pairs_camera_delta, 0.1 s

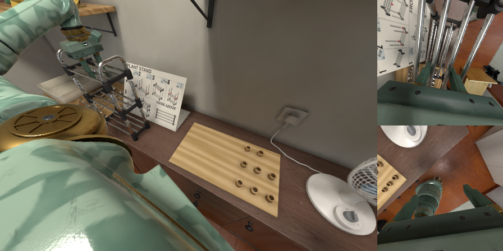R 433 309 164, -1 66 75, 56 62 -54, 110. L -377 -220 524, 1 66 75, -49 66 -57, 43. Base. Head 46 49. Camera 1378, 0 -66 -75

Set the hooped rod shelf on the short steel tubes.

R: position x=+0 y=+0 z=+0 | L: position x=-1 y=+5 z=+6 rotation rx=+0.0 ry=+0.3 rz=+0.4 grip=-10 | base forward=+0 left=+0 turn_left=+0.0
